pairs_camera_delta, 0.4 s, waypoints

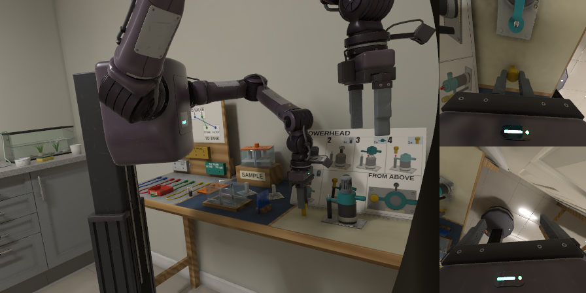R 263 -38 529, 9 98 15, -12 16 -98, 110. L 283 194 1010, 10 98 15, -57 18 -80, 23. Base. Camera 412, -10 -98 -15

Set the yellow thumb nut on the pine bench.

R: position x=+0 y=+0 z=+0 rotation rx=+0.0 ry=+0.0 rz=-0.1 | L: position x=+0 y=+4 z=+1 rotation rx=+0.1 ry=+0.0 rz=+0.2 grip=+16 | base forward=+0 left=+0 turn_left=+0.0
